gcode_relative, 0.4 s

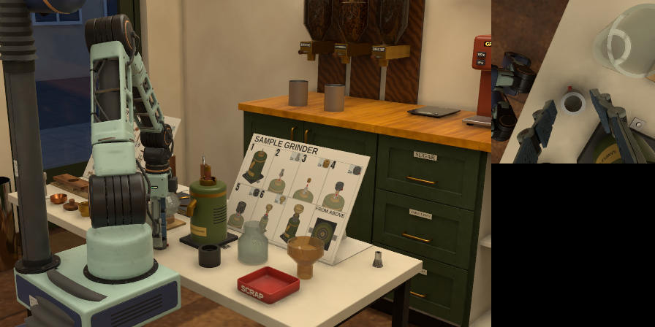R 345 280 38, 0 0 -100, 75 66 0, 58. Base. Camera -605 -959 656, 70 67 -26, 69 -72 0

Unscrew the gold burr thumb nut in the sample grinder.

G91 G1 X1.1 Y-1.1 Z37.7 A0.0 B0.0 C0.0 S50.8
